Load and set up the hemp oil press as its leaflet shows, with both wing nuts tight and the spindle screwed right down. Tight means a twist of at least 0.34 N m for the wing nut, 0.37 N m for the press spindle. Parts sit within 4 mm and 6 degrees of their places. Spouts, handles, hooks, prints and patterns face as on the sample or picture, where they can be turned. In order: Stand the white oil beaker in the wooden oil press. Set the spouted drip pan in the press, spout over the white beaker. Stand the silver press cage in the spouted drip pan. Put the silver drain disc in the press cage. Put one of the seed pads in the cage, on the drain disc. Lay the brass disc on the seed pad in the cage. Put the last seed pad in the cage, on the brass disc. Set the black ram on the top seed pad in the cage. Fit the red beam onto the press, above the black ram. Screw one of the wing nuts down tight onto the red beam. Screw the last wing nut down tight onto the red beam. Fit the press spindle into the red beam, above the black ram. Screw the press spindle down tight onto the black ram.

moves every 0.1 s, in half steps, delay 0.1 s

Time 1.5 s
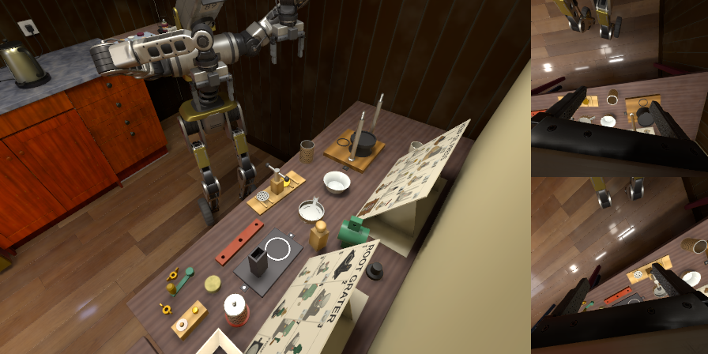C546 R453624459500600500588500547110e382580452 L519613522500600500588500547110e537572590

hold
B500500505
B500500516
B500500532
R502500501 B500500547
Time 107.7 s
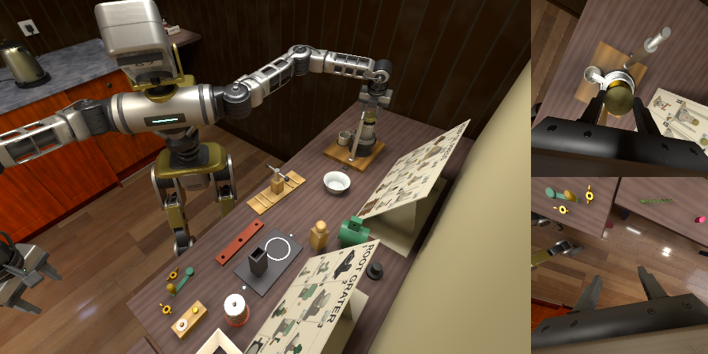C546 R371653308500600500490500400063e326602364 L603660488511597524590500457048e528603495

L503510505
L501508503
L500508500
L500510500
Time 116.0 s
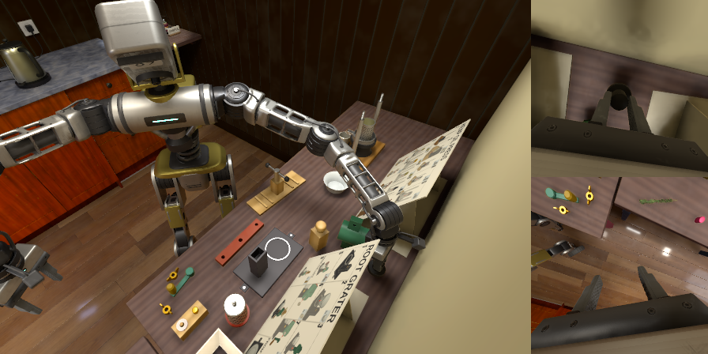C546 R371653308500600500490500400063e326602364 L581693343516598487434501425029e540628414

L500374500499508502500
L500376506499508502500
L503386518500510500500
L506406542500510500500
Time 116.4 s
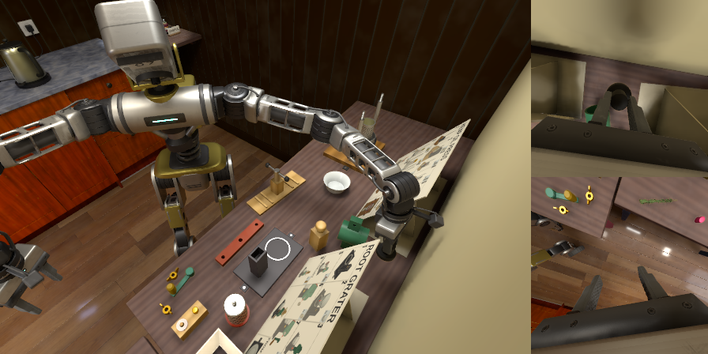C546 R371653308500600500490500400063e326602364 L581667344514598487430500429029e543619417

L512428569500508500500
L516450595500508500500
L518466615499508502500
L519472624499510502500
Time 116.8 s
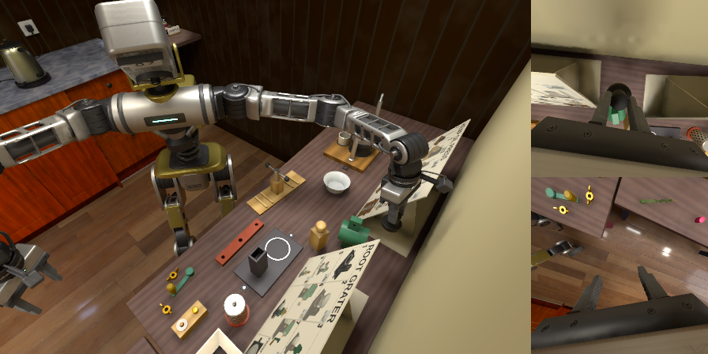C546 R371653308500600500490500400063e326602364 L584651358514598486425501434029e547614430

L519472624500510500500
L518474623500508500500
L518474623500508500500e488490599
L519474624500510500500e482496589
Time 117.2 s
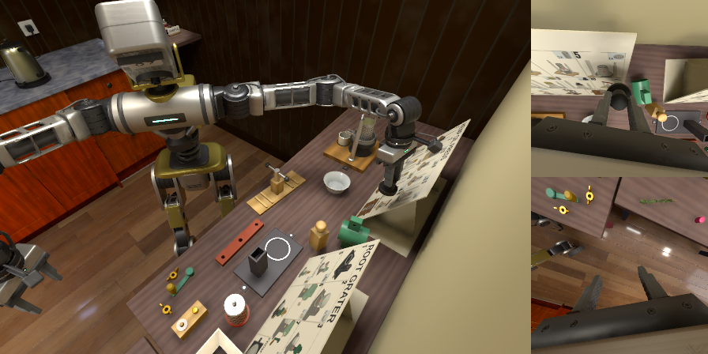C546 R371653308500600500490500400063e326602364 L588645385512598484421500439029e548611455

L520474622500510500500e476496581
L518472621500508500500e471496577
L518472623500508500500e469500570
L519472624500508500500e471502558
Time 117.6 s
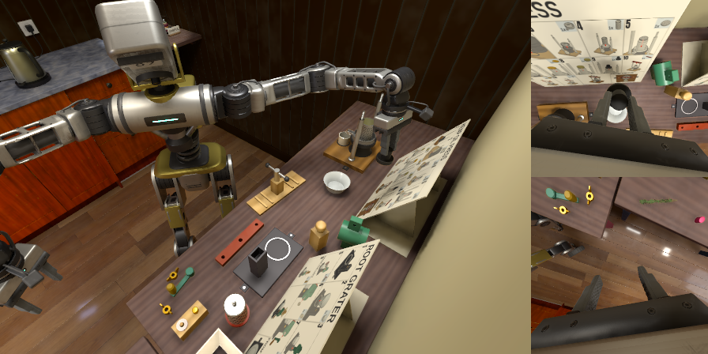C546 R371653308500600500490500400063e326602364 L592640413511598484416500445029e542610474

L519474624500508500500e468488555
L518474621500508500500e465472552
L518470621500510500500e465462544
L519472624500510500500e471464533
